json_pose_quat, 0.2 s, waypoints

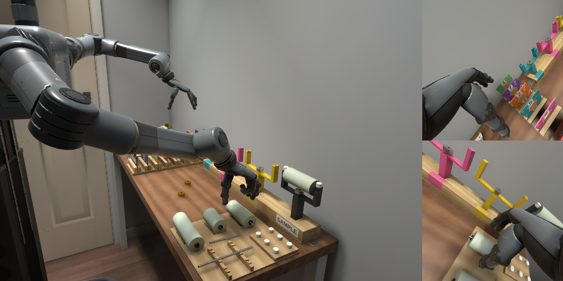R 621 -293 72, 0 1 -100, 98 19 0, 75, tips 16 1 124, 28 92 124, 6 92 124, -13 40 67. L 560 290 253, 0 0 -100, -99 12 0, 96, tips 17 13 122, 29 -106 123, 6 -107 125, -18 -107 121. Base. Camera 325 -980 476, 28 92 -29, 96 -28 2
{"right": {"position": [0.621, -0.293, 0.072], "rotation": [0.003, -0.638, -0.770, -0.001], "gripper": 0.075, "thumb": [0.016, 0.001, 0.124], "index": [0.028, 0.092, 0.124], "middle": [0.006, 0.092, 0.124], "ring": [-0.013, 0.040, 0.067]}, "left": {"position": [0.560, 0.290, 0.253], "rotation": [0.000, -0.662, 0.749, -0.001], "gripper": 0.096, "thumb": [0.017, 0.013, 0.122], "index": [0.029, -0.106, 0.123], "middle": [0.006, -0.107, 0.125], "ring": [-0.018, -0.107, 0.121]}, "base": [0.000, 0.000, 0.000]}

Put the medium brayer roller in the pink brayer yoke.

{"right": {"position": [0.626, -0.305, 0.069], "rotation": [0.002, -0.638, -0.770, -0.001]}}
